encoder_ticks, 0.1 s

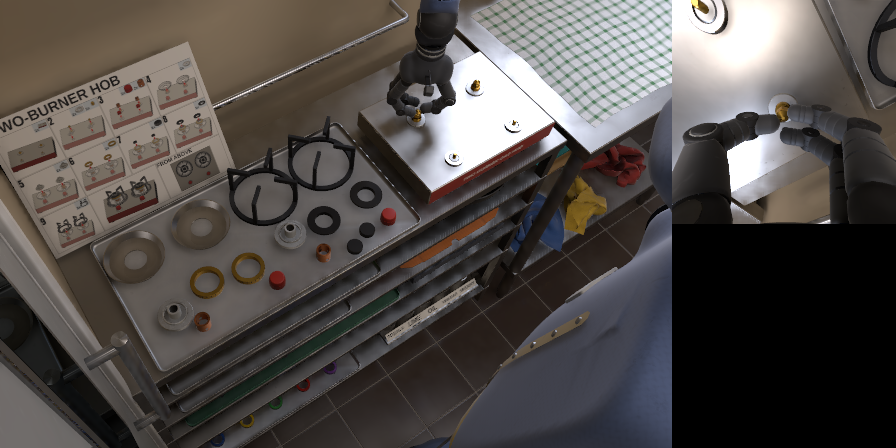R joints 90 60 -106 107 -75 -5 96, 689 -431 87, 0 0 -100, 77 63 0, 4, tips 0 -17 159, 15 13 161, -15 6 158. Torso joints 835. Base. Camera 143 457 1229, 34 -40 -85, -71 -70 4
3077,2732,843,3260,1195,1996,3145,4,0,-17,159,15,13,161,-15,6,158,835,0,0,2048

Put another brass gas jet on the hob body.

3067,2734,852,3259,1193,1992,3324,0,0,-12,156,15,7,157,-15,6,158,838,0,0,2048
